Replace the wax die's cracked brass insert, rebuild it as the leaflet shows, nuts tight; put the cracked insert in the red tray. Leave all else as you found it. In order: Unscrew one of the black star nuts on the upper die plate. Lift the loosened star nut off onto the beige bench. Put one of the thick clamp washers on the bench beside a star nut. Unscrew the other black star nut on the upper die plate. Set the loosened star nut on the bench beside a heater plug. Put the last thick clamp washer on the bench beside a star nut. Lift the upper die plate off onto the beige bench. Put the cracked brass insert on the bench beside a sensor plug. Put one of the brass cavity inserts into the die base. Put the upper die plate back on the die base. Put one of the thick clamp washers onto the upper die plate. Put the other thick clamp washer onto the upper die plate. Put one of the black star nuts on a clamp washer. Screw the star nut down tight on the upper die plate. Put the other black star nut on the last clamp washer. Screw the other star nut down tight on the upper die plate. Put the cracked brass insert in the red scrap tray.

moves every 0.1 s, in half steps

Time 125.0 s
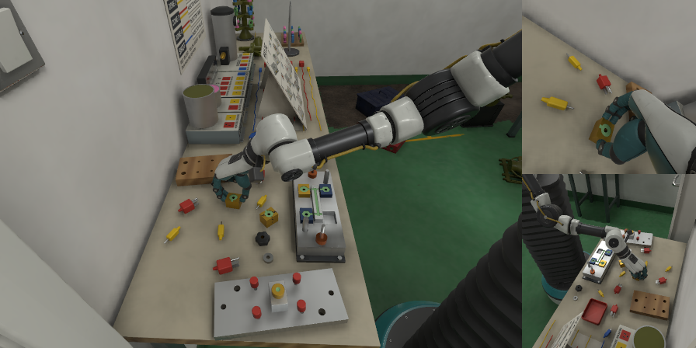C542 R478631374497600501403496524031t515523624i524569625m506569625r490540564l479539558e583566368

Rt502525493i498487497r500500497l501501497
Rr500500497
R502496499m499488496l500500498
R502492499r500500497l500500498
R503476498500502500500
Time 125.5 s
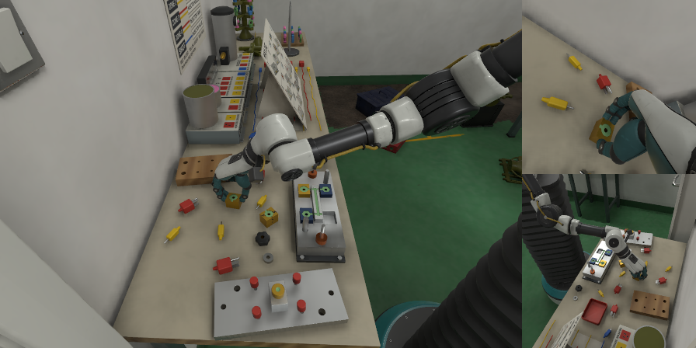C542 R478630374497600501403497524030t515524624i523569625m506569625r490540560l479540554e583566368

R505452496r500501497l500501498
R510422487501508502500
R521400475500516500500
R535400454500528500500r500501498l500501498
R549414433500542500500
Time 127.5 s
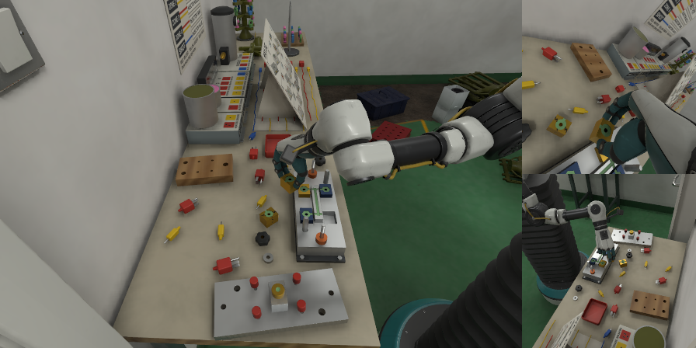C542 R518611373498600503444496583030t515524624i523569625m506569625r490543556l478542551e610575360

B475507471
R487502493
hold
hold
hold
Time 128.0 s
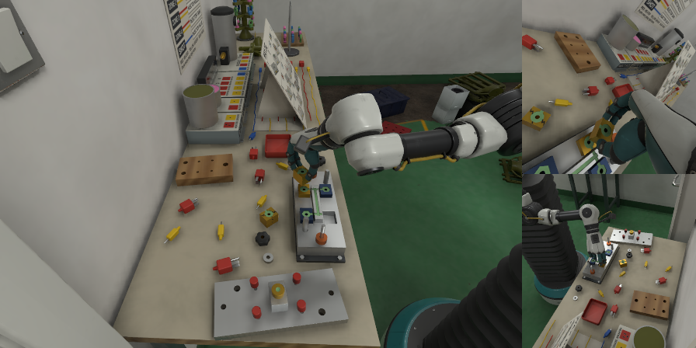C542 R522613377499600503447497585030t515524624i523569625m506569625r490543556l478542551e617574362

hold
hold
hold
hold
hold
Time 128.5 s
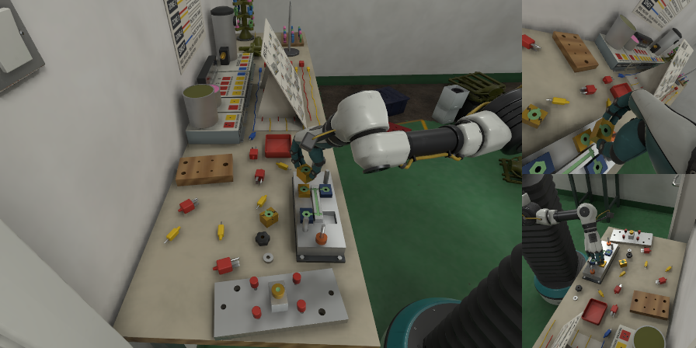C542 R524612377498600503447496585030t515524624i523569625m506569625r490543556l478542551e618574362

hold
hold
R509488485500510500500
R518482468500522500500
R533480436500540500500
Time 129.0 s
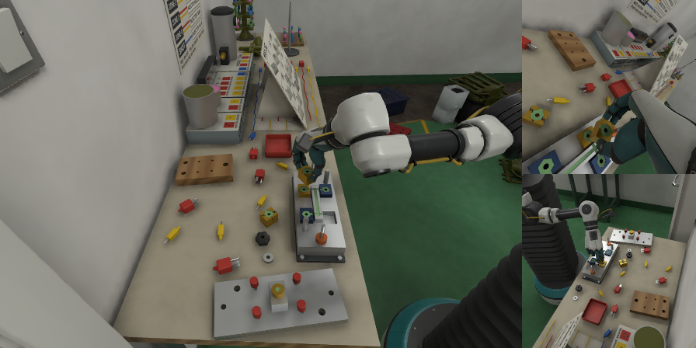C542 R525610374498600503455496589030t515524624i523569625m506569625r490543556l478542551e617575359

R544488414500554500500
R550506402500564500500
R547524407500564500500
R535532432502550499500
R522530457500534500500
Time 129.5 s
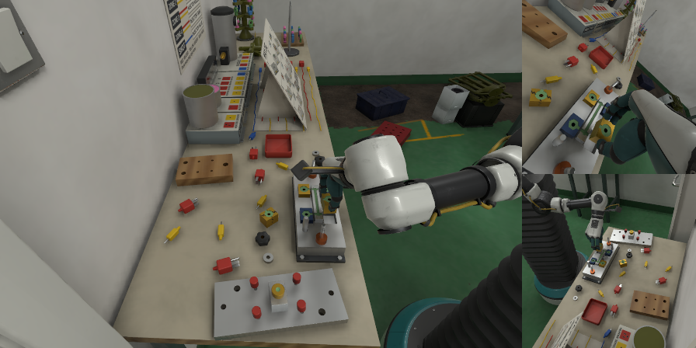C542 R535615354500600504500496600030t515524624i523569625m506569625r490543556l478542551e615574338

R512516483499518498500
hold
hold
R502496499500500500500
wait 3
R504500499500498500500
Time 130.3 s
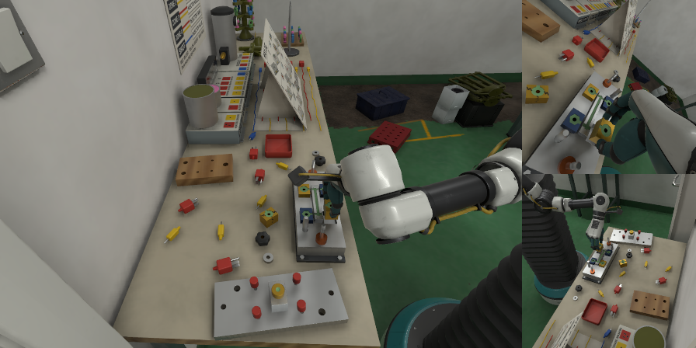C542 R535617353500600503505497600030t515524624i523569625m506569625r490543556l478542551e614573336

R504504499501496502500
R504506499t501525493i499488497m500489497
R503506500
R503506500
R502508499
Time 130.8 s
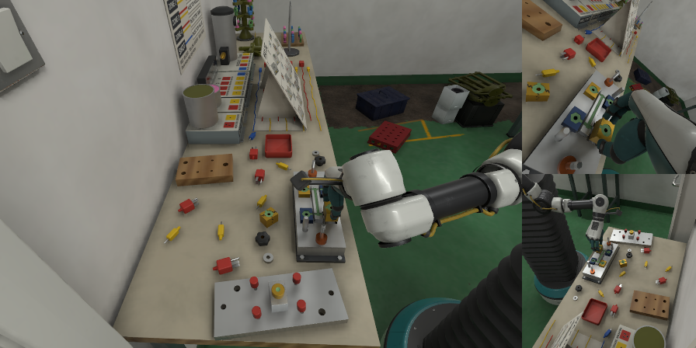C542 R536619353500600504504496600030t514524624i523569625m506570626r490543556l478542551e615574336

R502508499
R502506499
R502506499
R502508499
R503510500
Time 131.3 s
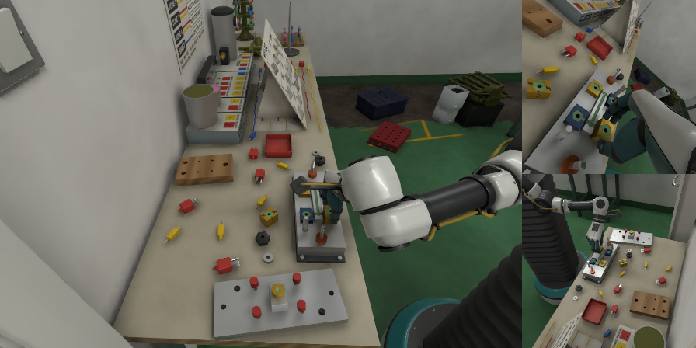C542 R536622353500600504504496600030t514524624i523569625m506569626r490543556l478542551e615574336

R502508499
R502506499
R502506499
R502504499
R502504499t501513497i500494498m500494498
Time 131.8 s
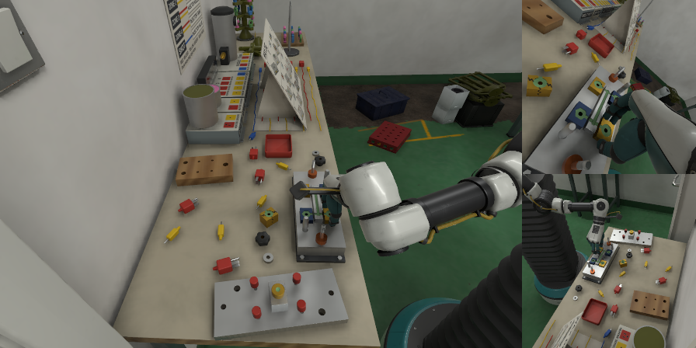C542 R536624353500600504504496600030t514524624i523569625m506569626r490543556l478542551e615574336

Rt501500500i500499500m500499500
Rt500498500i500502500m500502500
Rt500496500i500504500m500504500
Rt500491500i500509500m500510499r500499502l500499501
Rt501490500i500509500r501497503l501497503
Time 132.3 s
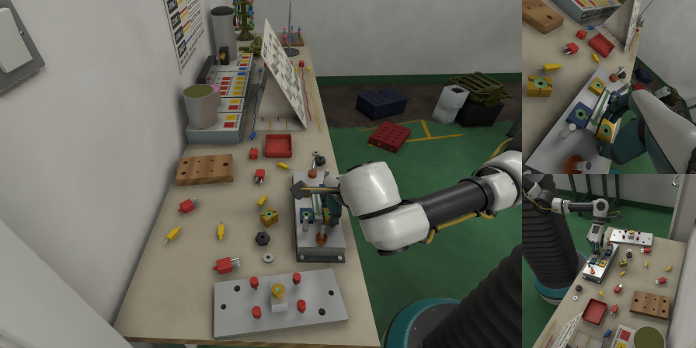C542 R535624353499600504504496600038t514521624i524574625m506574626r490543556l478541551e614574336

Rt501490501i500505500m500505500r500499505l501498505
Rt502491501r500499503
Rr499501505l500500502
Rt501494500r500499505l500501503
Rr500499505
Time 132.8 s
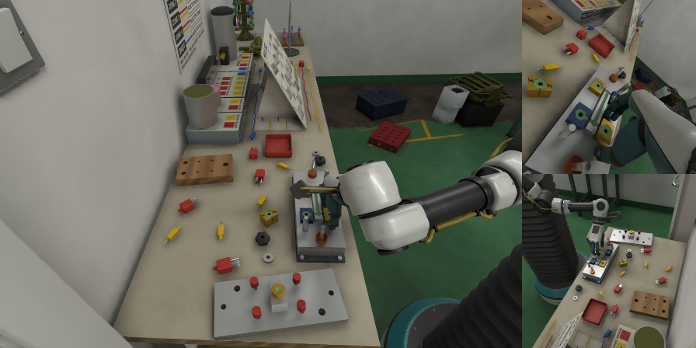C542 R535624353499600504504496600051t515514624i524579625m506579626r490541563l478539556e614574336

Rl500500503
Rt501497500
hold
R503492498502498499500t501498501
R503482498502492499500t500499501m500499500
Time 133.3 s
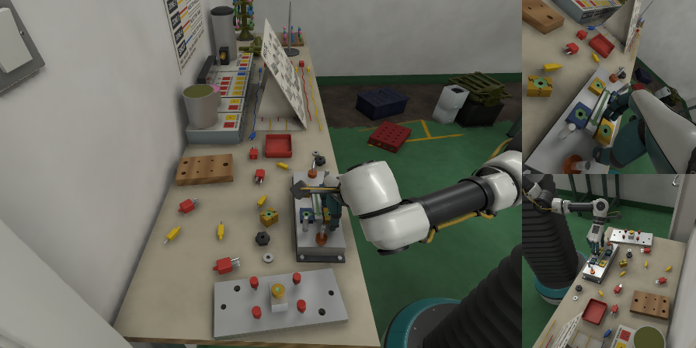C542 R535624353500600504503496600054t516511625i524579625m506579626r490540566l478539559e615574336

R502466496500478500500t500508500i500497500m500496499r500500499l501500500
R501456494500460500500t500518498i499492499m500492498r500500497l501500498
R498450491499442498500t499503500i500498500m500499500r500501500l501500501
R493450485499426498500t499498500r500500501l500500501
R482448471497418500500
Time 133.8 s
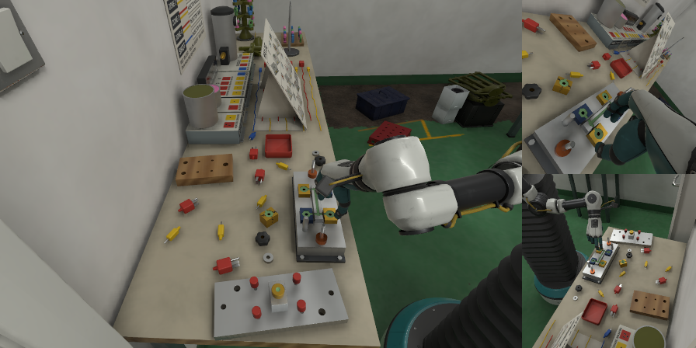C542 R534614351499600502460498592044t515517625i523576625m506576625r490540566l479539559e622577338

R471446454498416501500t500498500
R455450433500418500500i500501500
R443456415500418500500
R433470402500420500500
R427486394499424498500
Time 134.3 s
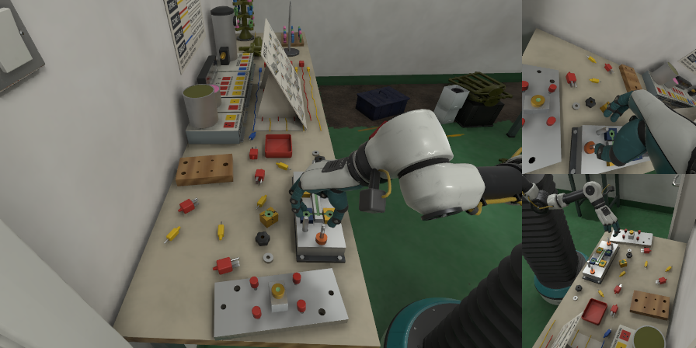C542 R521604333499600501411498546046t515516624i524577625m506577625r490540566l478539560e622576334

R426508393499428498500
R427524394499434498500
R437548407499440498500
R448562424499446498500
R467562452498460501500
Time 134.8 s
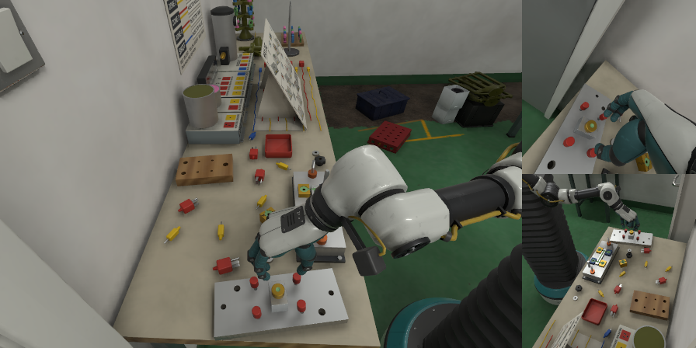C542 R505614311501600501400501496046t515516624i524577625m506577625r490540566l478539560e609568327

R485548474498474501500
R497528490498488501500
hold
hold
R503498500500500500500
hold
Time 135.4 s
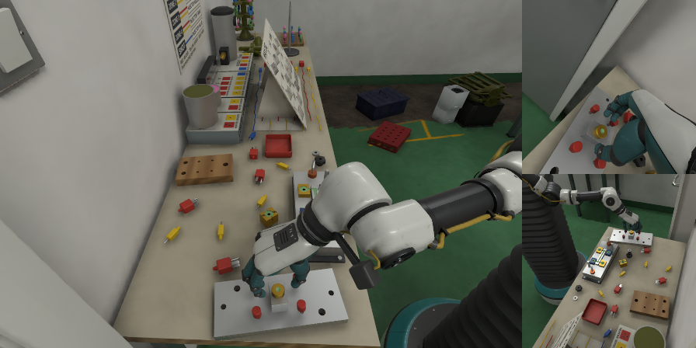C542 R504619309500600500401500488046t515516624i524577625m506577625r490540566l478539560e606567327

hold
R502506499
R503518498500502500500
R503536498
R502542496500502500500t500506500i500494500m500494500
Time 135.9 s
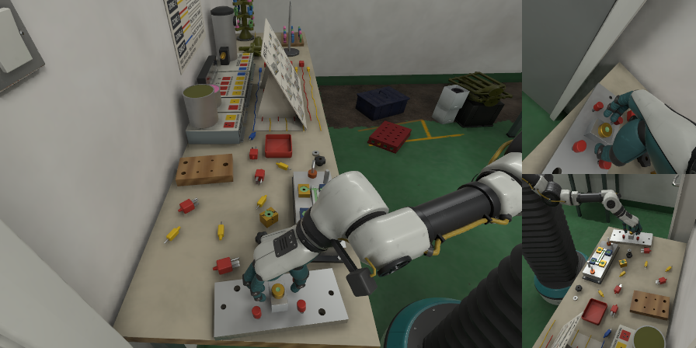C542 R504624309500600500401500489045t515517625i524577625m506577625r490540566l478539560e605567327

R502538499500502500500t500512500i500488500m500488500
R502524499t500512500i500488500m500488500
R502512499t500511500i500489500m500489500
Rt501509498i499496499m500496498r500500499l500500499
Rt503524492i498491497m500491495r500500497l500500497
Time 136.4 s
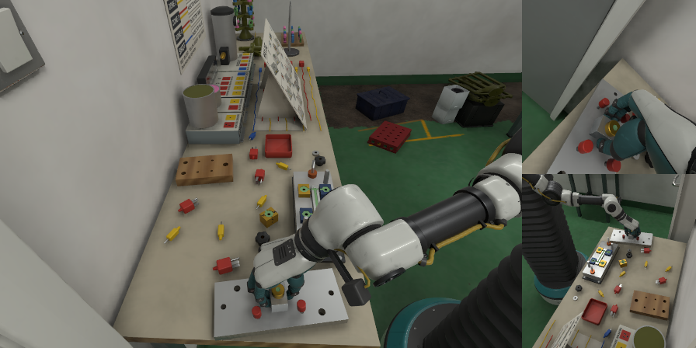C542 R503629309500600500401500489026t515525625i524566626m506566626r490540566l478539559e604565327

Rt505537483i498484493m500485491l501500497
Rt504537483i498483493m499483492r500500497
Rt505538483i498480493m499481492r500500497l501501498
Rl501501498
Rr500500497l500500498
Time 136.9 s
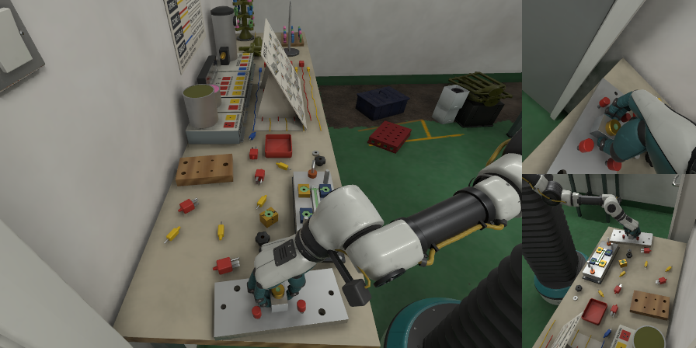C542 R503629309500600500401500489024t515527624i524566625m506566625r490540561l479540555e604566327

Rr500500497l500500498
hold
R503494498r500501497l500501498
R502488499
R502478499500498500500
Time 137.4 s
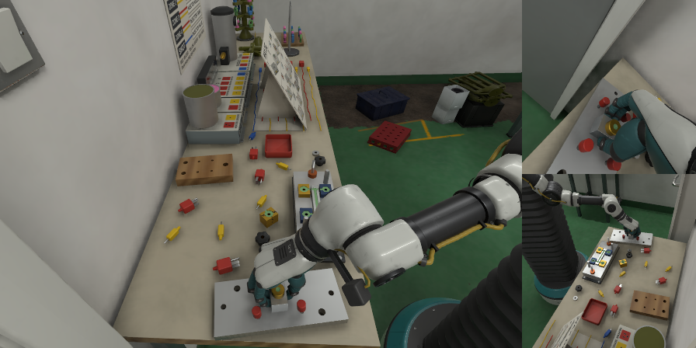C542 R503629309501600500401501489024t515527624i524566625m506566625r490541557l478541552e604566327

R498460501500494500500r500501499l500501498
R492440506500488503500
R481422515500480503500
R476410524500474503500t504538483r499501499
R467412536498468501500
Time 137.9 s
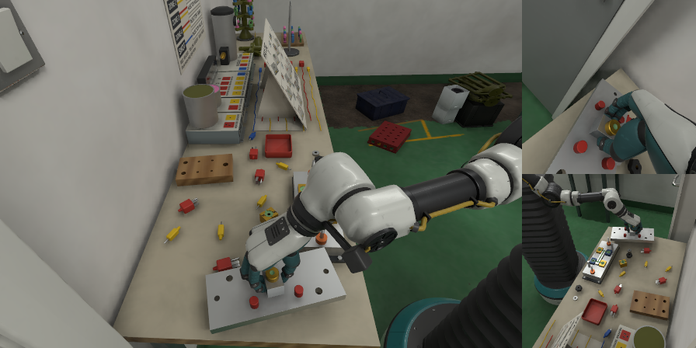C542 R500617312500600500403500475024t515527624i524566625m506566625r490542556l478542551e603566330

R456418545498462501500
R455434556500458500500
R457442565500458500500
R467448572500458500500
R479452577498458501500
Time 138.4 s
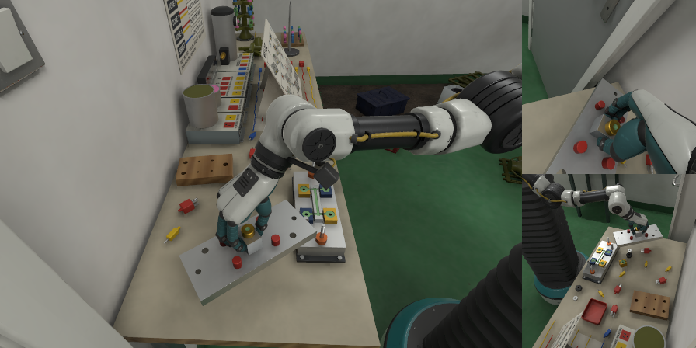C542 R490605327501600500417501444024t515527624i524566625m506566625r490542556l478542551e590557343

R499460577498458501500
R518466578498460501500
R538472574500460500500
R554476569500458500500
R568480561500458500500
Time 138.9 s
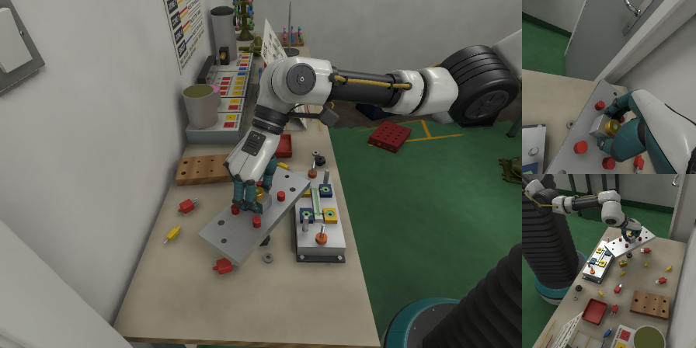C542 R497601345500600500442500419024t515527624i524566625m506566625r490542556l478542551e588554360

R576482555500458500500
R581486551500460500500
R583488547500460497500
R586492544500460497500
R585496540500460497500
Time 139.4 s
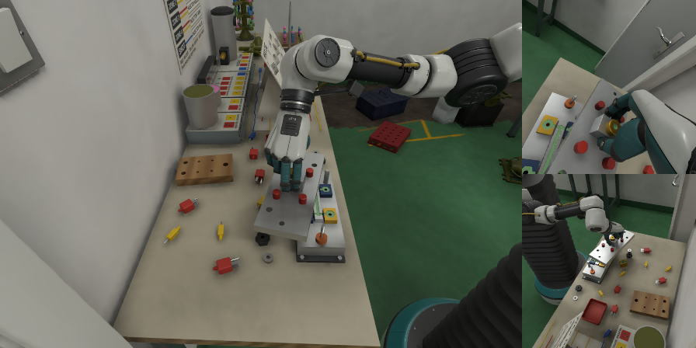C542 R516601357499600500473500404024t515527624i524566625m506566625r490542556l478542551e598557378

R578498535499464498500
R566498529499470498500
R549498520500478500500
R536498513502484499500
R521496507
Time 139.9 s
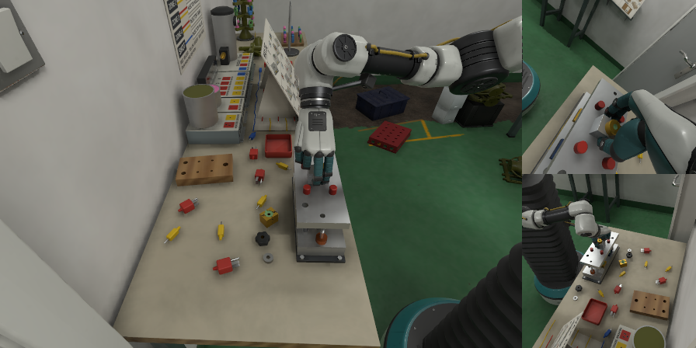C542 R529603363499600500494500400024t515527624i524566625m506566625r490542556l478542551e606557389

R512492503499496498500
R506490501
hold
hold
hold
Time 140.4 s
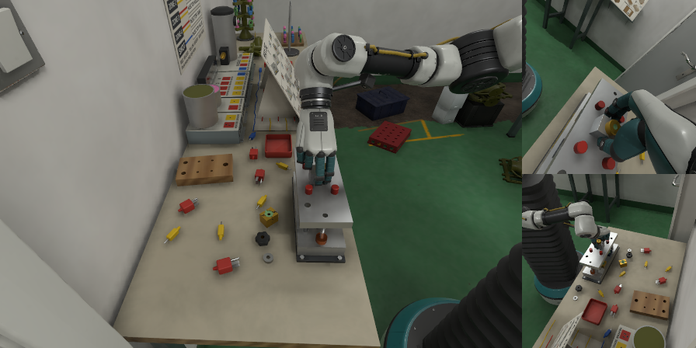C542 R529603363500600499495499400024t515527624i524566625m506566625r490542556l478542551e607556389

hold
R504488499
R506486498
hold
hold
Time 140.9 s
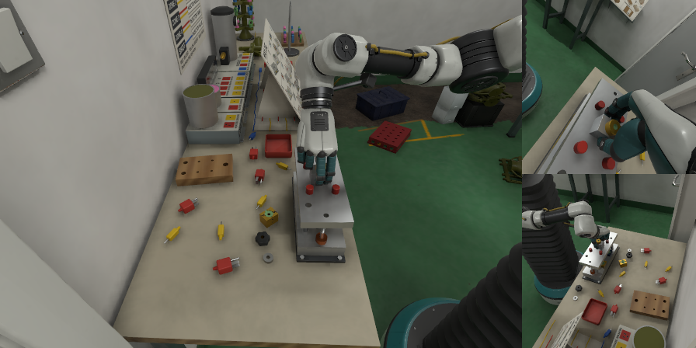C542 R530603363500600499495499400024t515527624i524566625m506566625r490542556l478542551e607556390

R503488500
hold
hold
R503488498
R503490498
R503494500496500501500
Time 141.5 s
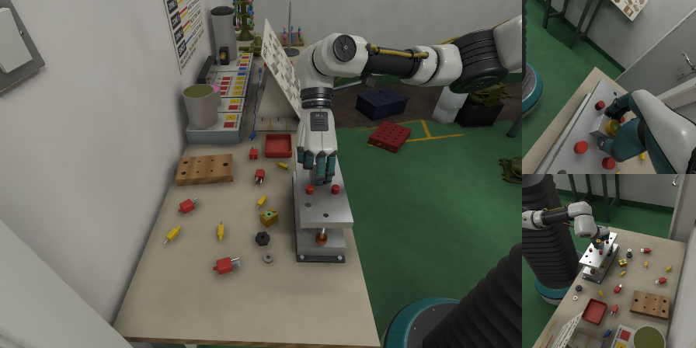C542 R529603363500600499495499400024t515527624i524566625m506566625r490542556l478542551e607556390

R501498502493500501500
R501496502493496501500
R502494499496490501500
R503492498498494501500
R503492498501506502500
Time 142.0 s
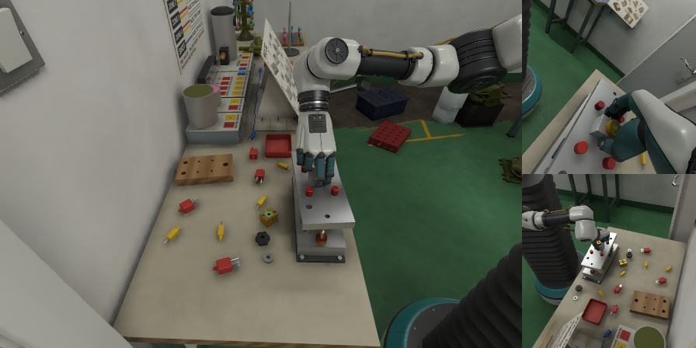C542 R529605363500600495498495400024t515527624i524566625m506566625r490542556l478542551e606556389

R504492499502514499500
R504490499500516500500
R504492499500506500500
R503492498501494502500
R503492498500486500500
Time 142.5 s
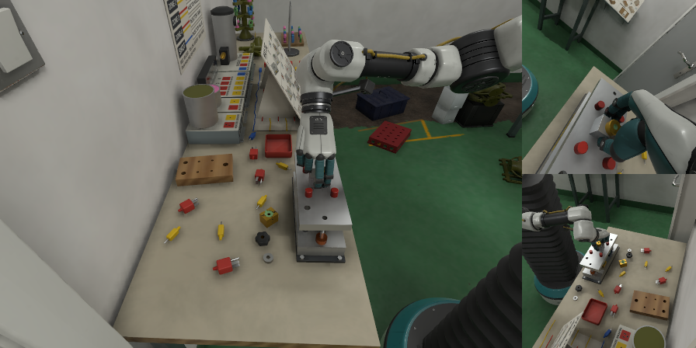C542 R529606363500600496494496400024t515527624i524566625m506566625r490542556l478542551e608557390

R503490498500486500500t506538483m499481491r500501500
R503492498500494500500
R502492499500504500500
R504492499500514500500
R504490499500516500500
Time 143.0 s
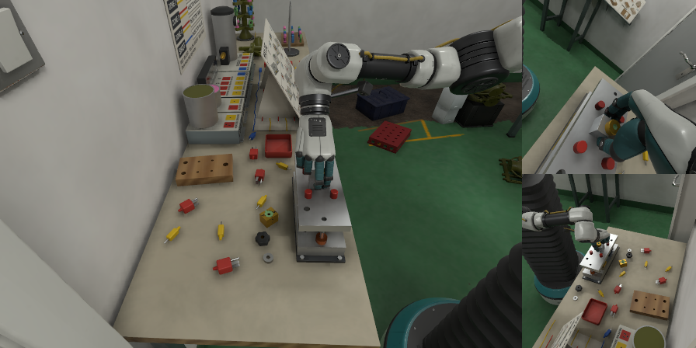C542 R529607363500600496493496400024t516527624i524566625m507566625r490543556l478542551e607557389

R504490499501506502500
R503492498501494502500
R503494498503488500500
R502496496503490500500
R502498499503496500500
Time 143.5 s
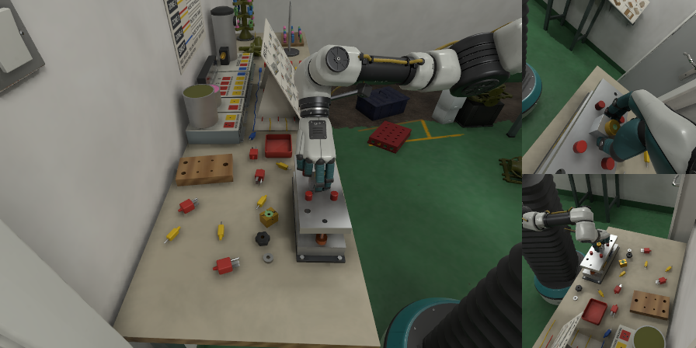C542 R529608363500600497497497400024t516527624i524566625m507566625r490543556l478542551e606557388

R504498502503502500500
R505498503503508500500
R504498499503510500500
R502498496
R499498493500500500500
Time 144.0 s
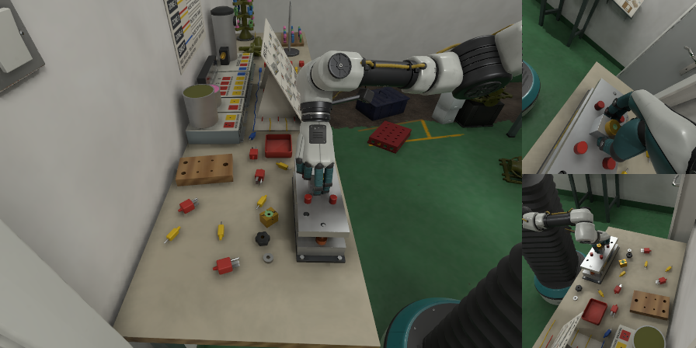C542 R529611363500600499492499400024t515527624i524566625m507566625r490543556l478542551e608558388

R501496494500494500500
R502492496500490500500
R504490502
R507490505500500500500
R507490505501506502500
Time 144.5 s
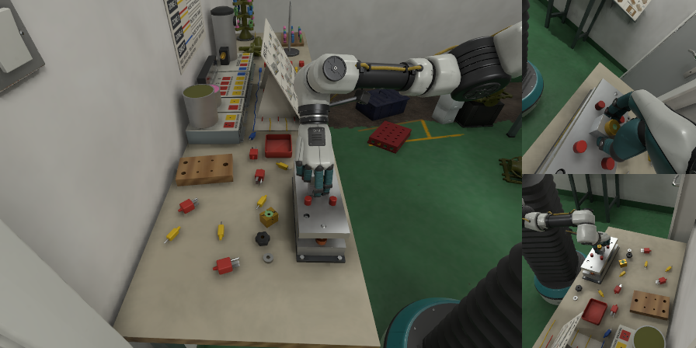C542 R529612363500600498496498400024t516527624i524566625m507566625r490543556l478542551e606559386

R504490499501510502500
R502490496
R501492494500502500500
R499492493500496500500
R502494496
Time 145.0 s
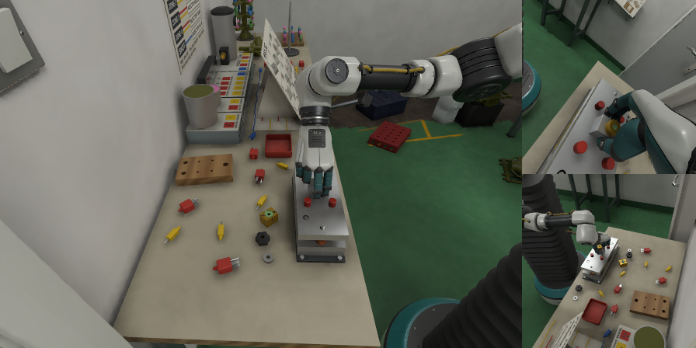C542 R529613363500600499494499400024t516527624i524566625m507566625r490543556l478542551e607559386

R503496500
R504500502
R506500501
R504500499
R503498498503500500500
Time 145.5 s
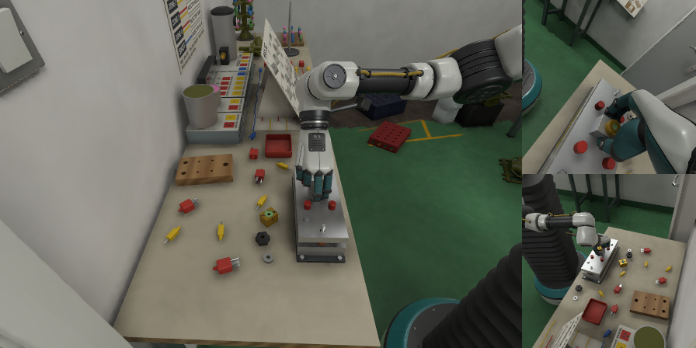C542 R529616363500600499494499400024t516527624i524566625m507566625r490543556l478542551e607560385

R502498499
R503494498
R504494499500500500500
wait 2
R502488499
hold
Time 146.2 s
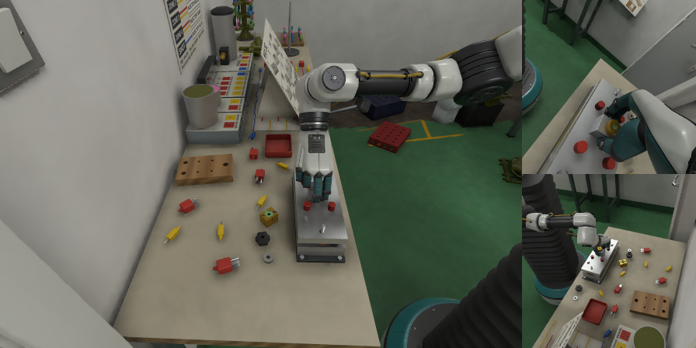C542 R529616363500600500494500400024t516527624i524566625m507566625r490543556l478542551e606560384

hold
hold
R503488498
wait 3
R504496499t504533486i497483494m499484493
R504498499t501515496i499493498m499493497
R504500499t500499500i500501500m500501500
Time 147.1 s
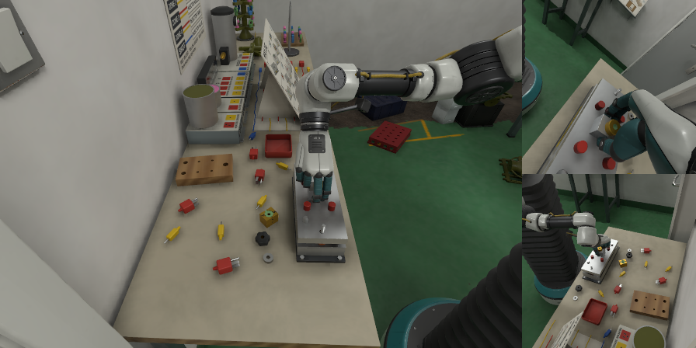C542 R529616363499600500494500400025t516526624i524566625m506566625r490543556l478542551e607560384

Rt500497500i500503500m500503500
R503502500t500496500i500505500m500505500
Rt500489500i500512500m500512500r500499502l500499503
Ri500509500m500509500r500498506
Rt500494500i500505500r500499505l501498506
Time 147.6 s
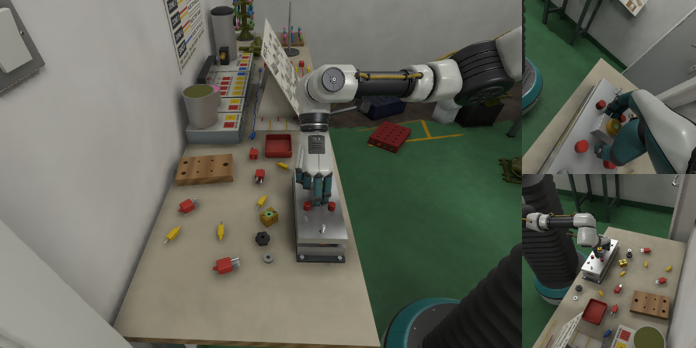C542 R529617363500600500494500400047t515515625i524578626m507578625r490541560l478541553e606560384

R503496498t500499500r500499503l501499503
Rt500501500r500500502
Rm500499500r500500502l500500502
Rr500500502
Rr500500502
R502484499r500500502l500500502
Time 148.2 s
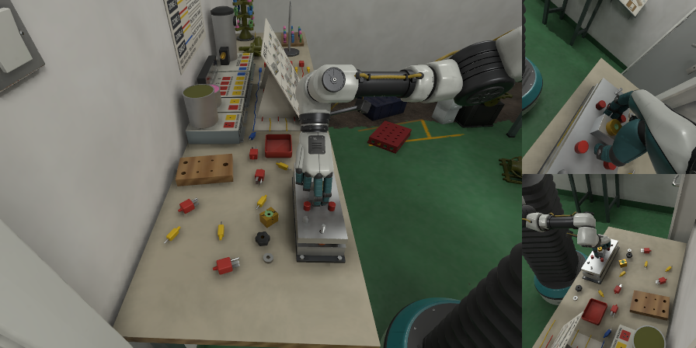C542 R529617363500600500494500400046t515516625i524577626m507577625r490541564l478540558e606560384

R502468499
R503454500
R503452498r500499501
R503464498l501499501
hold
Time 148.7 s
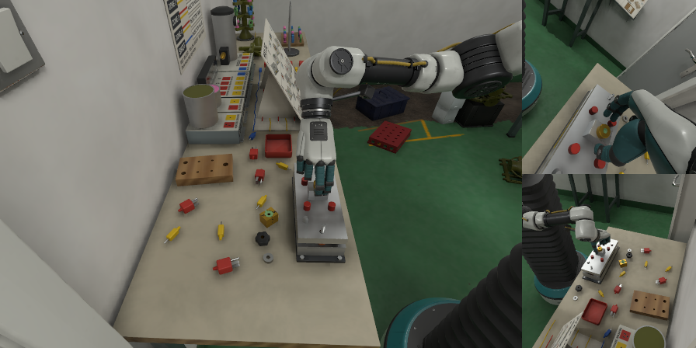C542 R530608363500600500494500400046t515516625i524577626m507577625r490540566l478539560e607558387

hold
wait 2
R502496499
R499496498
hold
hold
